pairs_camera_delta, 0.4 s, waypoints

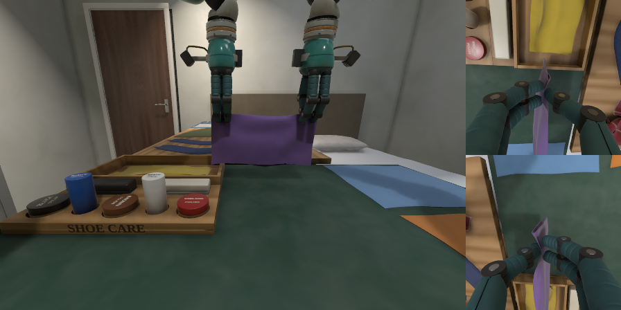R 168 -88 401, 0 93 36, 1 36 -93, 0, tips 0 -10 146, 12 6 145, -12 6 146. L -23 -91 406, 0 94 35, -1 -35 94, 0, tips 0 9 145, 12 -8 146, -12 -8 146. Base. Head 0 15. Camera 984, 0 -97 -26

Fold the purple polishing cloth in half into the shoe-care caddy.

R: position x=+0 y=+0 z=-1 rotation rx=+0.0 ry=+0.0 rz=-0.1 thumb thumb_x=+0 thumb_y=+0 thumb_z=-1 index index_x=+0 index_y=+0 index_z=+0 middle middle_x=+0 middle_y=+0 middle_z=+0 | L: position x=-1 y=+0 z=+0 rotation rx=+0.0 ry=+0.0 rz=-0.1 grip=-1 thumb thumb_x=+0 thumb_y=-1 thumb_z=+0 index index_x=+0 index_y=+1 index_z=+0 middle middle_x=+0 middle_y=+2 middle_z=-1 | base forward=+0 left=+59 turn_left=+0.2
